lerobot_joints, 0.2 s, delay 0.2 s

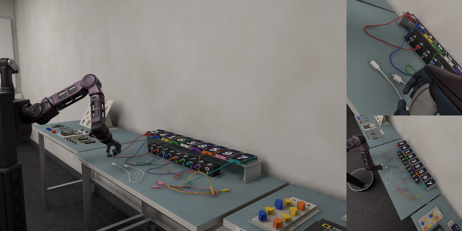R joints 149 49 90 117 -79 -62 -150, 126 -541 83, 0 0 -100, 88 -47 0, 5, tips 14 26 90, 15 51 91, 6 36 62, -8 34 55, -18 33 49. Torso joints 646. Base. Camera -1302 -1104 569, 97 16 -17, 17 -99 1
{"j1.pos": 148.8, "j2.pos": 48.8, "j3.pos": 89.8, "j4.pos": 117.2, "j5.pos": -78.5, "j6.pos": -62.4, "j7.pos": -149.8, "grip.pos": 6, "thumb_x.pos": 14.2, "thumb_y.pos": 25.9, "thumb_z.pos": 89.5, "index_x.pos": 15.1, "index_y.pos": 51.1, "index_z.pos": 90.6, "middle_x.pos": 5.7, "middle_y.pos": 36.1, "middle_z.pos": 61.5, "ring_x.pos": -8.4, "ring_y.pos": 33.8, "ring_z.pos": 54.8, "little_x.pos": -18.1, "little_y.pos": 32.7, "little_z.pos": 49.5, "t1.pos": 646.3, "forward.pos": 0.0, "left.pos": 0.0, "turn_left.pos": 0.0}

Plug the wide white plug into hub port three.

{"j1.pos": 148.4, "j2.pos": 50.0, "j3.pos": 90.6, "j4.pos": 115.4, "j5.pos": -82.9, "j6.pos": -64.4, "j7.pos": -153.1, "grip.pos": 10, "thumb_x.pos": 14.2, "thumb_y.pos": 24.7, "thumb_z.pos": 90.5, "index_x.pos": 14.8, "index_y.pos": 54.1, "index_z.pos": 91.1, "middle_x.pos": 5.7, "middle_y.pos": 36.1, "middle_z.pos": 62.9, "ring_x.pos": -8.4, "ring_y.pos": 33.8, "ring_z.pos": 56.1, "little_x.pos": -18.0, "little_y.pos": 32.7, "little_z.pos": 50.7, "t1.pos": 646.4, "forward.pos": -0.1, "left.pos": -0.2, "turn_left.pos": 0.0}
